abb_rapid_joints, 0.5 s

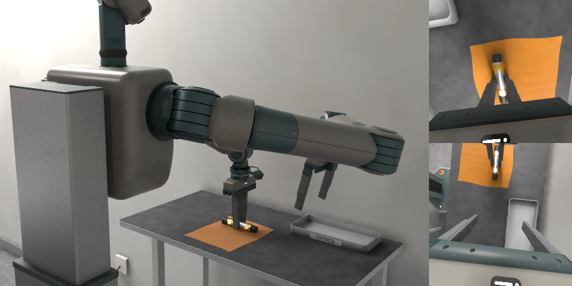R joints 72 50 -76 99 -93 80 -39, 619 -259 148, 2 24 -97, 100 -8 0, 128. L joints 81 11 -110 86 82 -67 -14, 588 -9 16, 0 0 -100, -100 3 0, 24. Torso joints 774. Base. Camera -787 -948 677, 78 59 -22, 61 -80 0
T_ROB_R: MoveAbsJ [71.7,49.9,-76.4,98.7,-92.9,80.1,-38.6], vmax, fine, tool0;
T_ROB_R: g_MoveTo 128.0;
T_ROB_L: MoveAbsJ [80.9,10.7,-110.4,85.6,82.1,-67.3,-13.5], vmax, fine, tool0;
T_ROB_L: g_MoveTo 24.0;
Set_torso [773.9];
Set_base [0.0,0.0,0.0];

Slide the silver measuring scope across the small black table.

T_ROB_R: MoveAbsJ [71.7,49.9,-76.4,98.8,-92.9,80.1,-38.6], vmax, fine, tool0;
T_ROB_L: MoveAbsJ [82.1,11.5,-110.3,88.8,81.9,-68.0,-12.4], vmax, fine, tool0;
T_ROB_L: g_MoveTo 14.3;
Set_base [0.1,0.1,0.0];
